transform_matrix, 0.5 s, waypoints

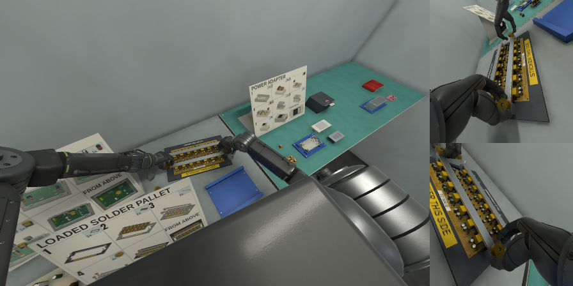R 463 -239 847, 0 0 -100, 96 29 0, 34, tips 12 16 104, 20 63 105, 5 62 106, -8 34 56, -18 33 50. L 495 60 847, 0 0 -100, -44 90 0, 19, tips 13 -23 104, 20 -54 105, 6 -56 105, -9 -36 47, -18 -35 43. Base. Camera 120 -30 1499, 52 -23 -83, -40 -92 0
right matrix: -0.291 0.957 0.002 0.463 0.957 0.291 0.000 -0.239 0.000 0.002 -1.000 0.847; gripper: 0.034; thumb: 0.012 0.016 0.104; index: 0.020 0.063 0.105; middle: 0.005 0.062 0.106; ring: -0.008 0.034 0.056; little: -0.018 0.033 0.050
left matrix: -0.898 -0.440 -0.001 0.495 -0.440 0.898 -0.003 0.060 0.002 -0.003 -1.000 0.847; gripper: 0.019; thumb: 0.013 -0.023 0.104; index: 0.020 -0.054 0.105; middle: 0.006 -0.056 0.105; ring: -0.009 -0.036 0.047; little: -0.018 -0.035 0.043
base: 0.000 0.000 0.000

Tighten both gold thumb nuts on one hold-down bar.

right matrix: -0.282 0.959 0.001 0.460 0.959 0.282 0.001 -0.240 0.000 0.001 -1.000 0.847; gripper: 0.006; thumb: 0.013 0.034 0.101; index: 0.019 0.049 0.104; middle: 0.005 0.048 0.103; ring: -0.008 0.034 0.055
left matrix: -0.899 -0.439 -0.001 0.494 -0.439 0.899 -0.002 0.061 0.002 -0.002 -1.000 0.848; gripper: 0.004; thumb: 0.011 -0.034 0.101; index: 0.019 -0.049 0.104; middle: 0.006 -0.047 0.102; ring: -0.009 -0.036 0.046
